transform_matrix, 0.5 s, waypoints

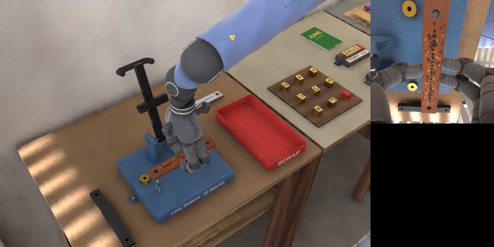R 595 171 916, -1 0 -100, -100 -1 1, 26, tips 0 -25 158, 15 23 159, -15 23 160. Camera -11 579 1779, 58 -40 -71, -57 -82 -1
matrix: 0.014 -1.000 -0.012 0.595 -1.000 -0.014 0.004 0.171 -0.004 0.012 -1.000 0.916; gripper: 0.026; thumb: 0.000 -0.025 0.158; index: 0.015 0.023 0.159; middle: -0.015 0.023 0.160

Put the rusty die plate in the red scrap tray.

matrix: -0.433 -0.901 -0.016 0.592 -0.901 0.433 0.004 0.070 0.003 0.016 -1.000 0.926; gripper: 0.011; thumb: 0.000 -0.007 0.148; index: 0.015 0.007 0.152; middle: -0.015 0.007 0.152
